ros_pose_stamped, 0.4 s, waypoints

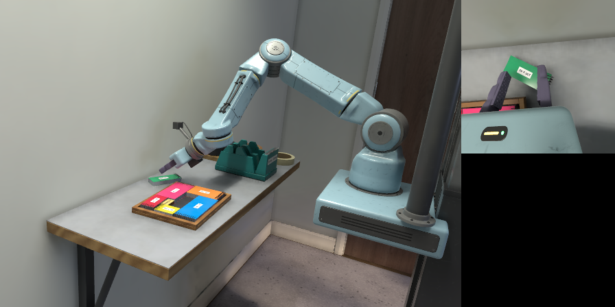R 636 231 852, 76 6 -65, 11 -99 4, 48. Camera 1 1165 1229, 41 -87 -28, -89 -45 9
pose: {position: {x: 0.6365, y: 0.2313, z: 0.8520}, orientation: {x: -0.906, y: -0.061, z: -0.418, w: 0.003}}
gripper: {position: 0.0478}

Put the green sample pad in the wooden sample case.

pose: {position: {x: 0.6435, y: 0.2283, z: 0.8513}, orientation: {x: -0.881, y: -0.256, z: -0.386, w: 0.093}}
